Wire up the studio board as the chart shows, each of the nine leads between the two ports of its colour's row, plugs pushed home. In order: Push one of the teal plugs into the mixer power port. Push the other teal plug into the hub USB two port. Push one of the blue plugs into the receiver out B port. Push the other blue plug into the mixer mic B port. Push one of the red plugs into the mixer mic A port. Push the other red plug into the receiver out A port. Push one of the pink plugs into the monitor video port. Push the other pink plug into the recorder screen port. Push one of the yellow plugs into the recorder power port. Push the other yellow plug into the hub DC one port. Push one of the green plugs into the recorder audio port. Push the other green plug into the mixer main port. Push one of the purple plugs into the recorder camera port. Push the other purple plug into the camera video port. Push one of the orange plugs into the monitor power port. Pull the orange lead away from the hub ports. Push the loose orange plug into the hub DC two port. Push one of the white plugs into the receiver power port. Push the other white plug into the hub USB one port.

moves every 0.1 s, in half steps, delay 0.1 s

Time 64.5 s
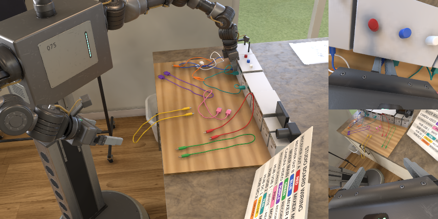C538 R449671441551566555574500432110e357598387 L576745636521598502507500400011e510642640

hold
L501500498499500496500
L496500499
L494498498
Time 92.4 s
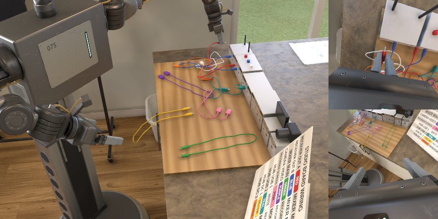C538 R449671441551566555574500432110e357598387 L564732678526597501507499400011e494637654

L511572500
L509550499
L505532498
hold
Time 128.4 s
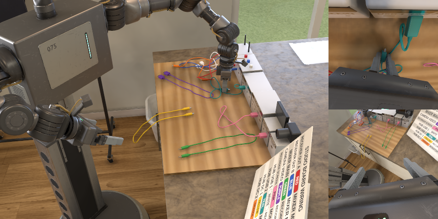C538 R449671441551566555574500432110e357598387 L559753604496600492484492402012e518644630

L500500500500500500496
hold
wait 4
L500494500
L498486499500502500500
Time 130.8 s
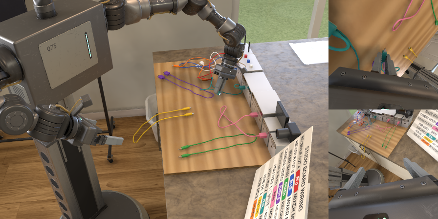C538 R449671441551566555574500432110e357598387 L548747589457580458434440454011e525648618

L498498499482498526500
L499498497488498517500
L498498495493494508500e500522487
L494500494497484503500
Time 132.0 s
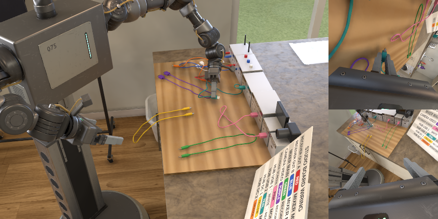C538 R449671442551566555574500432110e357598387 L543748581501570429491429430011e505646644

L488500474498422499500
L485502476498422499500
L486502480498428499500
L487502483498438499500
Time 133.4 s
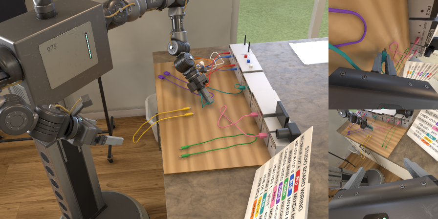C538 R449671441551566555574500432110e357598387 L539749575551569449542428444011e504648645

L500500500500500500520
hold
hold
hold
hold
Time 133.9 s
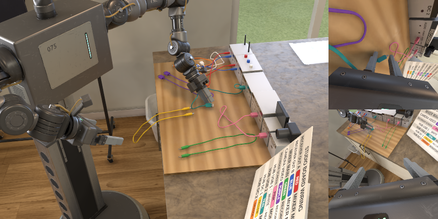C538 R449671441551566555574500432110e357598387 L539749575551569449542428444031e504648645

L497496501
L494492504
L490484511
L483478517
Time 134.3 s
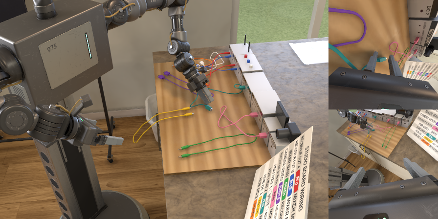C538 R449671441551566555574500432110e357598387 L538748575551569449542428444031e503647646

L480472521502500501500
L481472519505500504500
L485476512512500508500
L492480506518500515500
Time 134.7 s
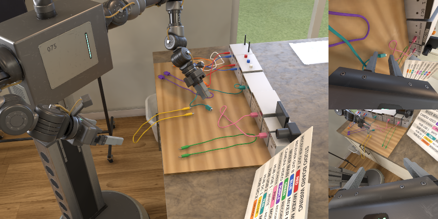C538 R449671442551566555574500432110e357598387 L534743579550572451543431442031e501640649

L495482502527500520500
L497482501532500524500
L499482502535500527500
L499482502537500528500
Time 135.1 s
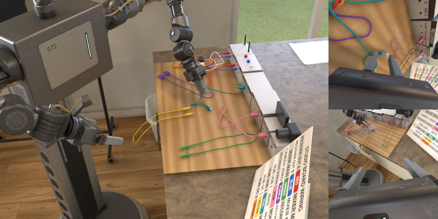C538 R449671441551566555574500432110e357598387 L533739579538586466552449431031e501635649

L501480503539500529500
L501480504539500529500
L501482504537500528500
L501484503532500524500
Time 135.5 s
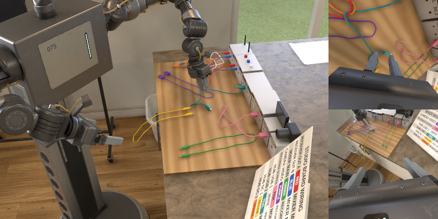C538 R449671441551566555574500432110e357598387 L533735580520597490558480421031e509644641

L500488500526500518500
L498492499517498512500e532518456
L498496499510498508500e520506473
hold
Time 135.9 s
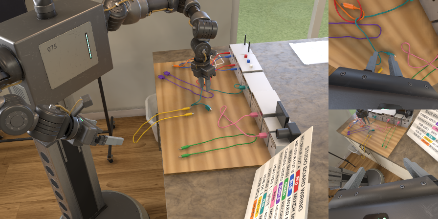C538 R449671441551566555574500432110e357598387 L533733580509599505560498420031e515648633

hold
hold
L498500499502510501494
L497500497503524503500e506494494
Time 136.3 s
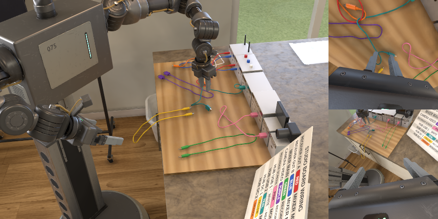C538 R449671441551566555574500432110e357598387 L533733580508599506560500420031e516649632

L494500492506544506500e515488482
L493500489512564508494e523486472
L490500486516582508500e529484461
L489500483519596507494e533480450
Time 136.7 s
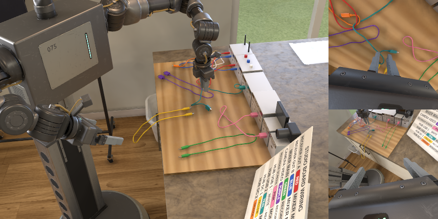C538 R449671442551566555574500432110e357598387 L532733579506599509527507404020e520646627

L489500483520604503500e533474450
L491500484522604499500e532474446
L491500484521602495500e530470445
L489502483520596492500e529470447
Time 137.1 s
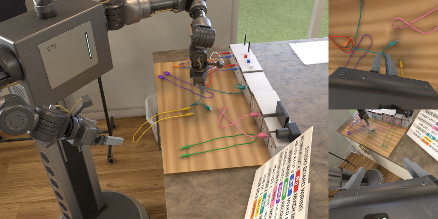C538 R449671441551566555574500432110e357598387 L530733575515597517457522413014e526641616

L489508488515584493500e517482459
L493512491511566493500
L496516494506544494500
L497518497503524497500
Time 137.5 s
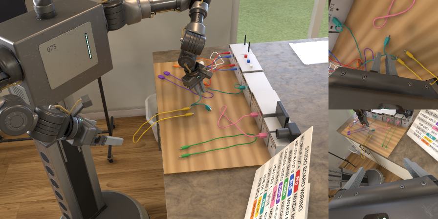C538 R449671441551566555574500432110e357598387 L528735573530594514419533451014e529640610

L498516499501510498500
L500510500
hold
hold
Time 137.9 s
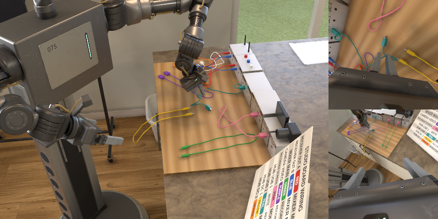C538 R449671441551566555574500432110e357598387 L528738572532594513416534457014e529641610

hold
L502506501
L505514504500498500500
L509526505
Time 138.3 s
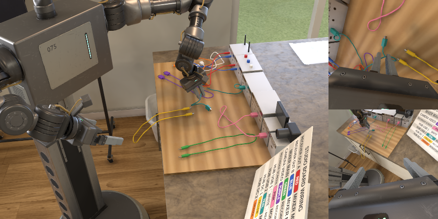C538 R449671441551566555574500432110e357598387 L529739573532594513417534457014e529642610

L513536507
L514544507
L514550507
L514546509500500500500
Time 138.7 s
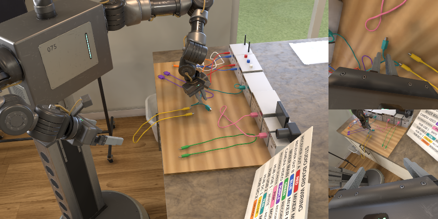C538 R449671441551566555574500432110e357598387 L531748574532594513417534456014e528646611

L512536508
L509522505
L504512501
hold
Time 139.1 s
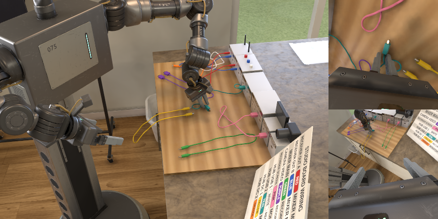C538 R449671441551566555574500432110e357598387 L533753575532594513417534456014e527649612

hold
L500500500500500500495
hold
hold
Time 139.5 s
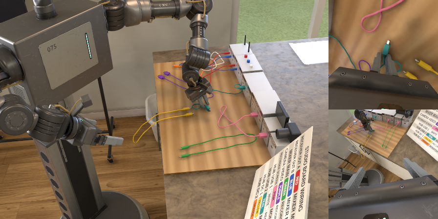C538 R449671441551566555574500432110e357598387 L533753575532594513417534456008e527649612

L498500499500500500497
hold
hold
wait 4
L500494500
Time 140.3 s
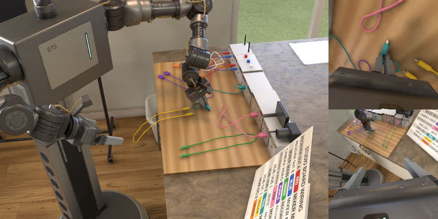C538 R449671441551566555574500432110e357598387 L533753575532594513417534456007e527649612

L499488502
L499480502496506505500
L499476502494516511500
L498482506492530523500
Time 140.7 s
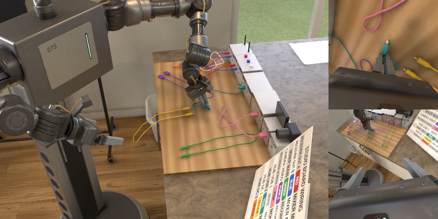C538 R449671441551566555574500432110e357598387 L533750575529595510414530460007e525647617

L497490509490544535500
L498496512488558545500
L497500514490566552500e490486518
L498500512497570556500e519490471
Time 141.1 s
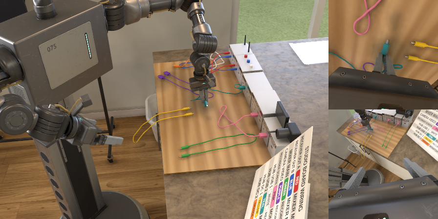C538 R449670442551566555574500432110e357598387 L532749578501600498400501495007e520643627

L496498511504570554500e541494432
L496498511513568553500
L495498515520570552500
L495498515527570550500
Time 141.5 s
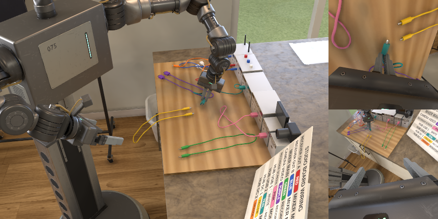C538 R449671441551566555574500432110e357598387 L532749581465593514417463541007e530643608

L496498518533568545500
L497500514535564540500e523532321
L498504512532556530500e507532341
L499508508525540519500
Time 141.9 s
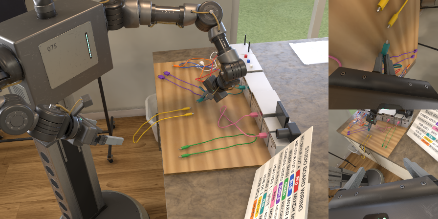C538 R449671441551566555574500432110e357598387 L531749583455574550455433558007e535649575

L499512508518524510500
L500512506509512503500
L500508506
L499504502
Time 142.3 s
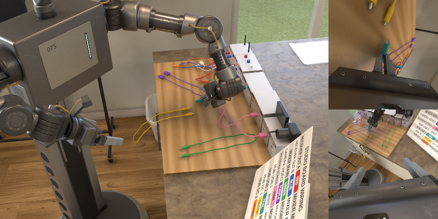C538 R449671441551566555574500432110e357598387 L531751585458567561464426557007e534654565

hold
hold
hold
hold
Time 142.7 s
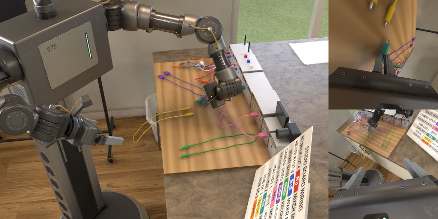C538 R449671441551566555574500432110e357598387 L531751584458567561464426557007e534654565

L499500502500500500510
hold
hold
hold
hold
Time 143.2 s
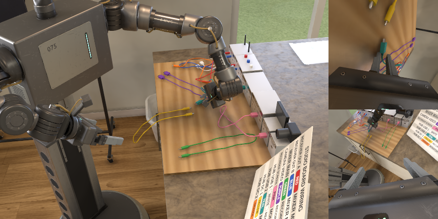C538 R449671441551566555574500432110e357598387 L531751585458567561464426557017e534654565

hold
L503498499
L504494495
L508486490498500499500e504486489
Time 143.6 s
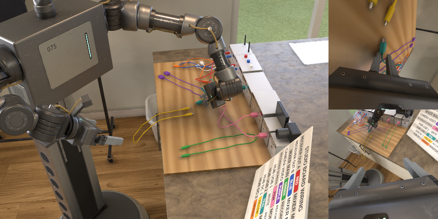C538 R449671441551566555574500432110e357598387 L531751584458567561464426557017e534654565

L510480484496500499500e505478493
L510478484491500495500e507466517
L505480491482500490500e511452553
L503480499474500484500
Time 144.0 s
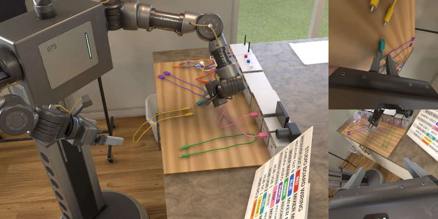C538 R449671441551566555574500432110e357598387 L533747581460571558463430560017e535647569

L502476501465500479500
L500474500460500475500
L499474497458500475500
L499474497458500475500e463480652
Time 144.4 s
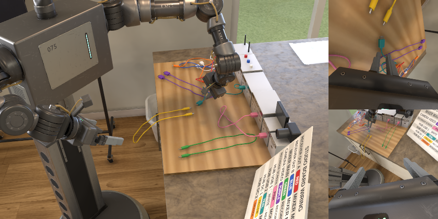C538 R449671442551566555574500432110e357598387 L533742581473588538454453575017e534635595

L501472496458498475500e449500656
L501474498460498475500e441506643
L501476498464500477500e439512618
L501480498472500482500e448514588
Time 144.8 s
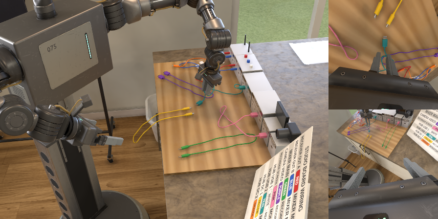C538 R449671441551566555574500432110e357598387 L534737581490599510448486584017e522635624

L501488498482500490500
L501494498491500495500
hold
L503500499498500499500
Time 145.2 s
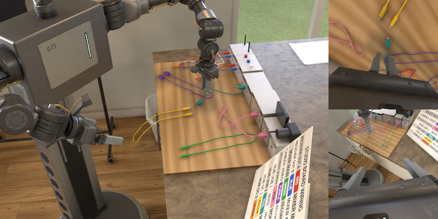C538 R449671441551566555574500432110e357598387 L534734581497600499447499585017e517637631

hold
L499500502
hold
hold
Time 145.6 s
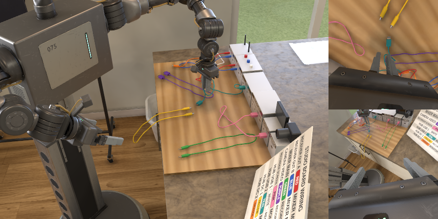C538 R449671442551566555574500432110e357598387 L534735581497600498447500585017e517637632

L500498500500500500516
L500494500
L499492502499498502500
L496492505498496506500
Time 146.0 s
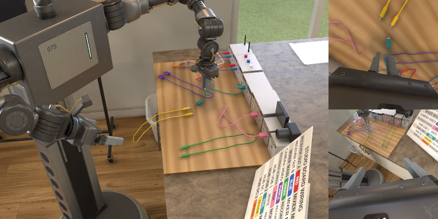C538 R449671441551566555574500432110e357598387 L534734581497600498447500585033e517637632

L494496511492492512500
L494502517488486517500
L493508519487484519500
L493512519487486519500
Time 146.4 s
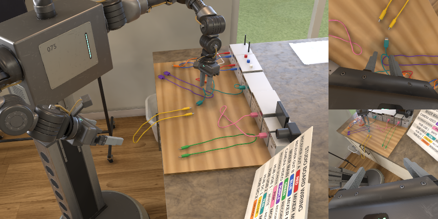C538 R449671441551566555574500432110e357598387 L533734583487599490440500580033e513638636

L495514513489490513500
L497516508494494506500
L497512501
L498508499
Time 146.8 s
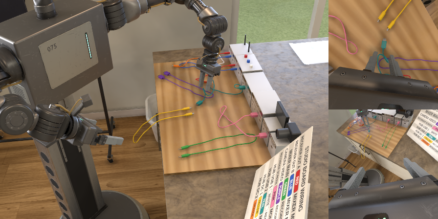C538 R449671442551566555574500432110e357598387 L532737585482597484436500577033e512639638

L501502498500500500500
L500500500
hold
hold
